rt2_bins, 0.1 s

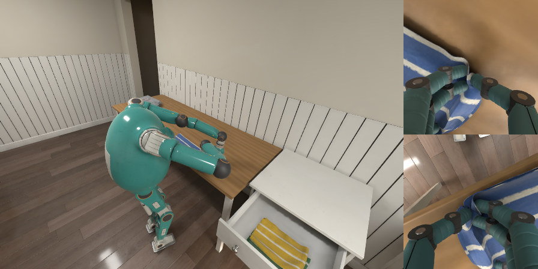R 339 -153 815, 2 12 -99, 13 98 12, 0, tips 0 -7 142, 12 11 145, -12 8 144. L 475 -124 815, -7 8 -99, 63 -77 -11, 2, tips 0 8 141, 12 -12 144, -12 -10 144. Base. Camera -160 -911 1666, 45 72 -52, 86 -51 5

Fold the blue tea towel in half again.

0 128 128 129 128 128 128 255 128 128 128 128 128 128 128 128 128 128 128 129 128 128 127 255 128 128 128 128 128 128 128 128 128 128 128 128
